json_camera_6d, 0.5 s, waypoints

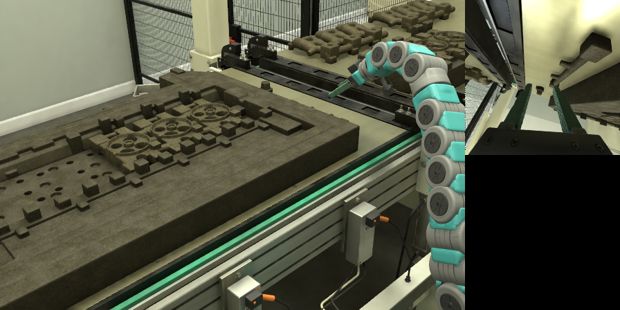R 328 -202 1659, -44 29 85, -64 56 -53, 44. Camera 917, -5 -87 -49
{"arm": {"position": [0.328, -0.202, 1.659], "rotation": [0.624, 0.779, 0.062, -0.643, 0.557, -0.526], "gripper": 0.044}}

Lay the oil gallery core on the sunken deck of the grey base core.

{"arm": {"position": [0.300, -0.165, 1.639], "rotation": [0.576, 0.816, 0.057, -0.705, 0.531, -0.471], "gripper": 0.034}}
